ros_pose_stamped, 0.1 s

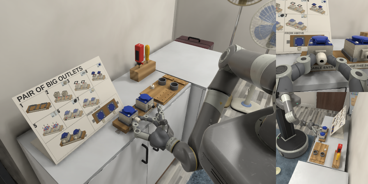R 514 180 51, 92 40 0, 40 -92 -3, 21, tips 0 -25 176, 30 122 159, 0 20 179, -30 122 160. Base. Camera -88 411 674, 76 -29 -58, -36 -93 -1
pose: {position: {x: 0.5138, y: 0.1804, z: 0.0508}, orientation: {x: -0.695, y: -0.134, z: -0.689, w: 0.156}}
gripper: {position: 0.0212}
thumb: {thumb_x: 0.0000, thumb_y: -0.0248, thumb_z: 0.1758}
index: {index_x: 0.0303, index_y: 0.1218, index_z: 0.1594}
middle: {middle_x: 0.0000, middle_y: 0.0197, middle_z: 0.1786}
ring: {ring_x: -0.0303, ring_y: 0.1218, ring_z: 0.1597}
base: {forward: 0.0000, left: 0.0000, turn_left: 0.000}

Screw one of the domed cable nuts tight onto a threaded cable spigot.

pose: {position: {x: 0.5134, y: 0.1794, z: 0.0502}, orientation: {x: -0.642, y: -0.268, z: -0.719, w: 0.010}}
gripper: {position: 0.0280}
thumb: {thumb_x: 0.0000, thumb_y: -0.0288, thumb_z: 0.1758}
index: {index_x: 0.0303, index_y: 0.1248, index_z: 0.1572}
middle: {middle_x: 0.0000, middle_y: 0.0237, middle_z: 0.1786}
ring: {ring_x: -0.0303, ring_y: 0.1241, ring_z: 0.1579}
base: {forward: 0.0001, left: 0.0000, turn_left: 0.000}
